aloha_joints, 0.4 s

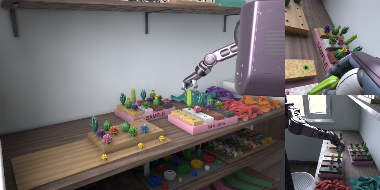R joints 88 116 -115 106 90 -28 -10, 284 -504 920, 0 1 -100, 100 -4 0, 17, tips 13 24 104, 20 53 106, 4 53 105, -9 36 47, -18 35 43. Torso joints 711. Base. Camera 198 674 1227, 26 -93 -26, -96 -27 -2
[1.543, 2.020, -2.000, 1.859, 1.569, -0.495, -0.182, 0.21, 0.013, 0.024, 0.104, 0.020, 0.053, 0.106, 0.004, 0.053, 0.105, -0.009, 0.036, 0.047, -0.018, 0.035, 0.043, 0.711, 0.000, 0.000, 0.000]

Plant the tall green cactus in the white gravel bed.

[1.545, 2.004, -2.047, 1.838, 1.576, -0.450, -0.196, 0.02, 0.015, 0.039, 0.099, 0.019, 0.044, 0.103, 0.005, 0.046, 0.102, -0.009, 0.036, 0.047, -0.018, 0.035, 0.043, 0.711, 0.000, 0.000, 0.000]
